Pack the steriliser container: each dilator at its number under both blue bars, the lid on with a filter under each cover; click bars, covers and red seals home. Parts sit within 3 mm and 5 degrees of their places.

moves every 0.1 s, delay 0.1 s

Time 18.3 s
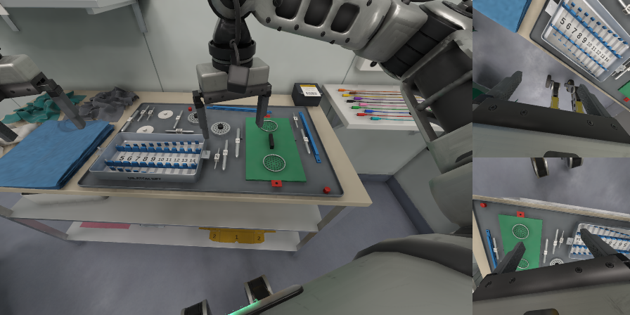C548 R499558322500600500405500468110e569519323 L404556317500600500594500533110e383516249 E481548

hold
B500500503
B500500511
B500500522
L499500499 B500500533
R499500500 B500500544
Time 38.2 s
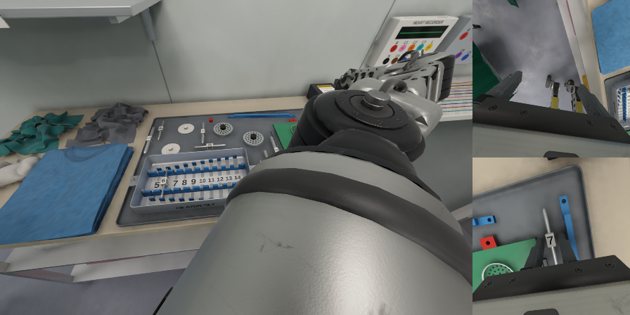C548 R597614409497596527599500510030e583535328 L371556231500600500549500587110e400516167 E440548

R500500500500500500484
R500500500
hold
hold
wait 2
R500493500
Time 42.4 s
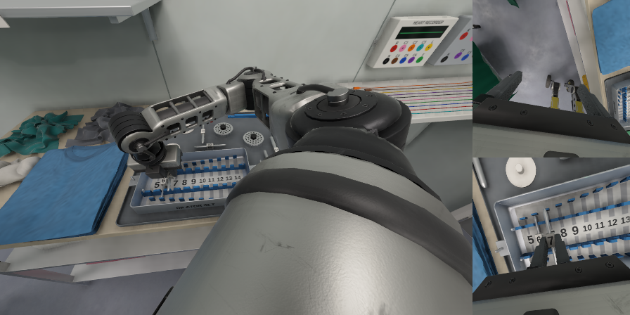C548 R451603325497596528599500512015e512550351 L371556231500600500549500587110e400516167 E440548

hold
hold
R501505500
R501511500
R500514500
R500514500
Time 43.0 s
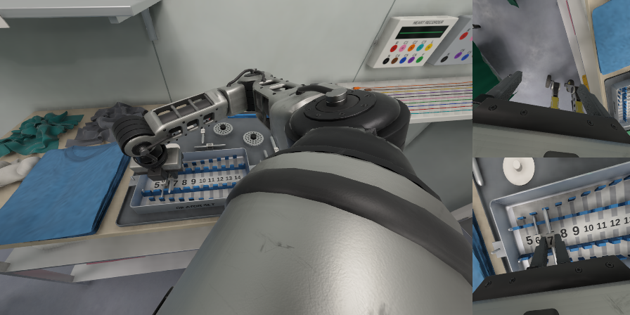C548 R451606325496596528599500512015e513551350 L371556231500600500549500587110e400516167 E440548

R500513500
R500510500
R500506499
R500502500500500499503
hold
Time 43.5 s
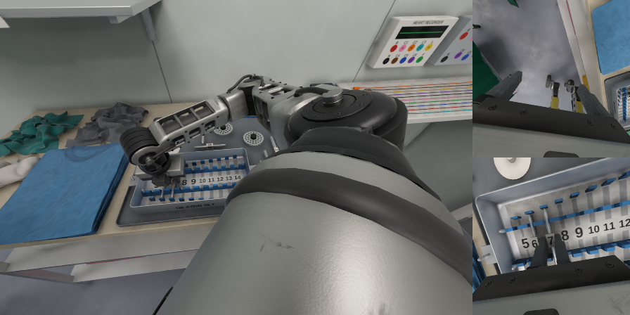C548 R451612325496596527599500512015e513553350 L371556231500600500549500587110e400516167 E440548

hold
hold
R500499500
R500494500
R500486501e500491503
R502476504499498500500
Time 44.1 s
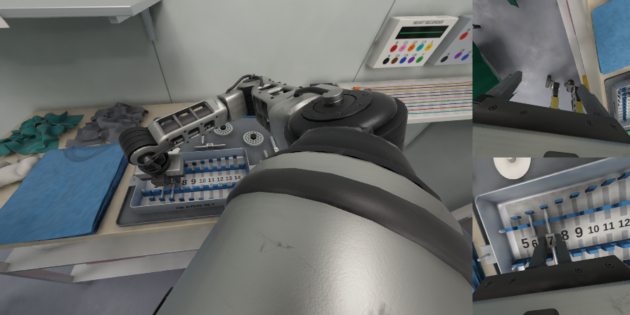C548 R451611325497596527599499512018e513553350 L371556231500600500549500587110e400516167 E440548

R505470509498493500500
R510477520496479499500
R516489531494465498500
R520497538493457497500
R522500540494456496515
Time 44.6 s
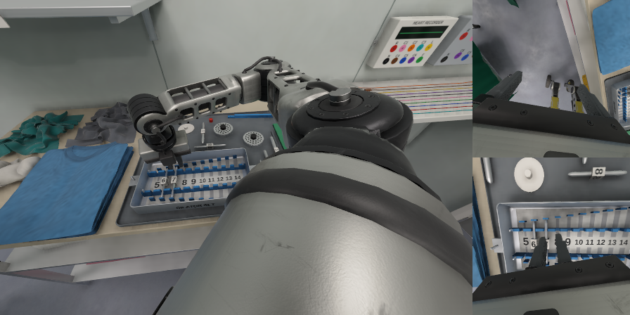C548 R454600331493597522594500533018e525544353 L371556231500600500549500587110e400516167 E440548

R523501540495455495500
R523500540495455494500
R523500541496455493500
R523500540498456493500
R521503535499461493500
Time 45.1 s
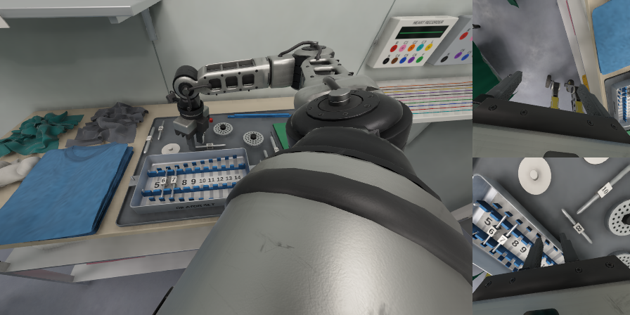C548 R467600355492600502533500594033e543538352 L371556231500600500549500587110e400516167 E440548

R517506527500469494500
R510510516500481497500
R504512507
R501508502
R500503501501500500500
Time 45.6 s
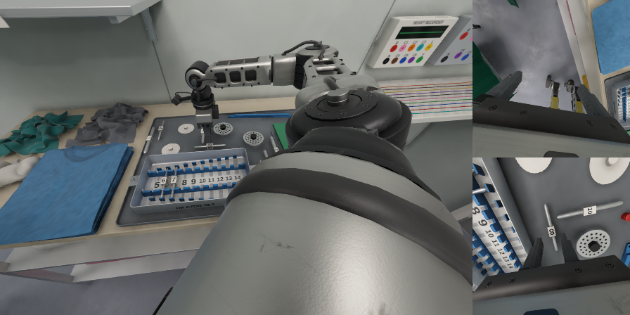C548 R474603367500600499488501599033e544538352 L371556231500600500549500587110e400516167 E440548

hold
hold
R500505500
R500511500
R499517499500500499500
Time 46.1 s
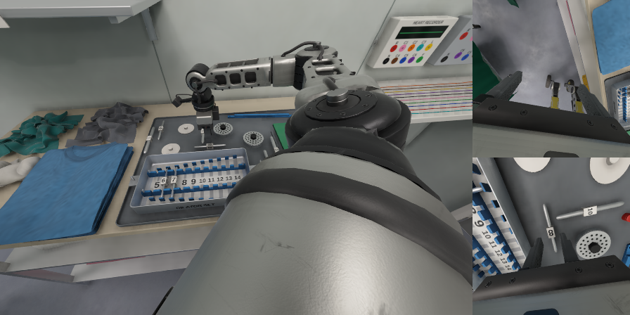C548 R474604367500600500488500599033e544538352 L371556231500600500549500587110e400516167 E440548

R499520499
R500518500
R500513500
R500507500
R500502500500500500480
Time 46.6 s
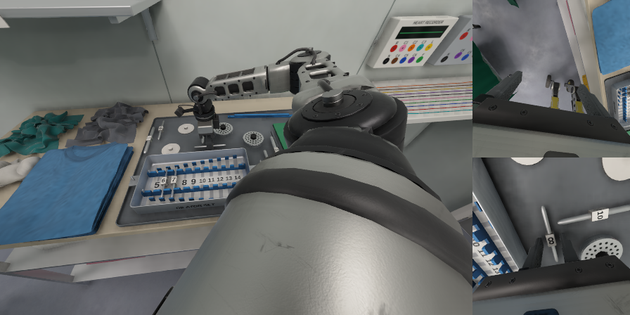C548 R474614367501600500488500599033e542540352 L371556231500600500549500587110e400516167 E440548

hold
hold
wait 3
R500499500
R500493500
R499485500
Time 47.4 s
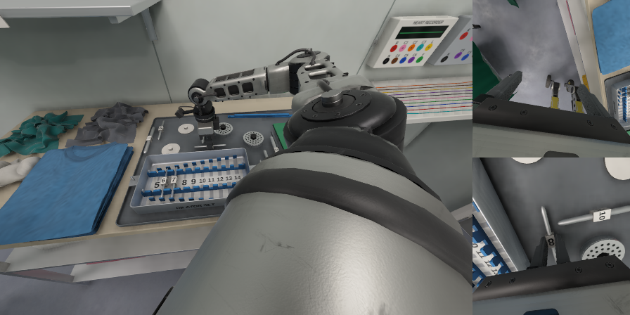C548 R474614367501600500488500599015e542541352 L371556231500600500549500587110e400516167 E440548

R498472497
R497464492500497500500
R493469482500482500500e501490501
R489481472500466500500
R485492464500457500500
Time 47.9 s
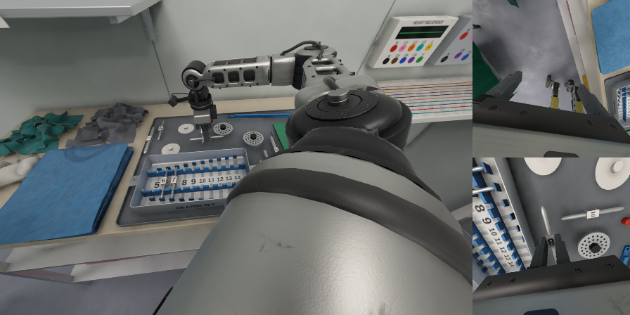C548 R473601363500600500477500597015e543537352 L371556231500600500549500587110e400516167 E440548

R484498460500455500500
R484500458499454500500
R484501458499454500500
R483501459500455500500
R484501460500456500500
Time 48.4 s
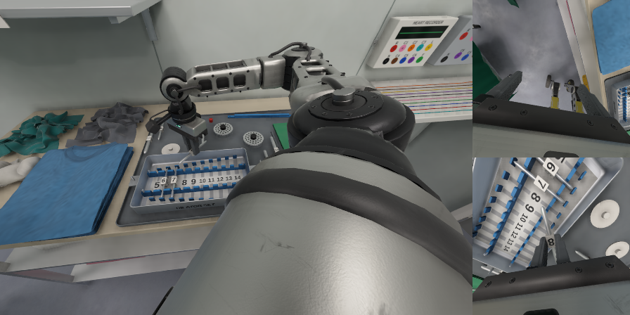C548 R464599342500600500413500549015e536539353 L371556231500600500549500587110e400516167 E440548

R487504465499461500500
R490508473499469500500e481504500
R493512484500482500500e487503500
R497513493
R499509498
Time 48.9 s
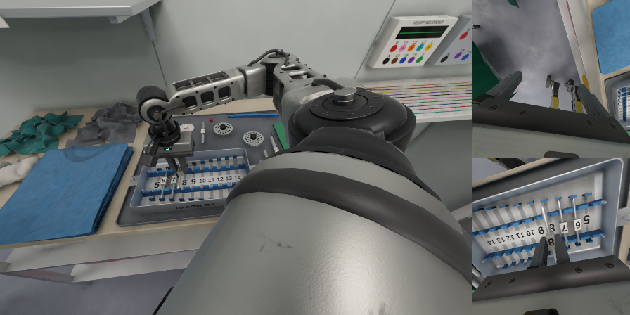C548 R458601326500600500400500490015e525542354 L371556231500600500549500587110e400516167 E440548

hold
hold
hold
R501505501
R501510501
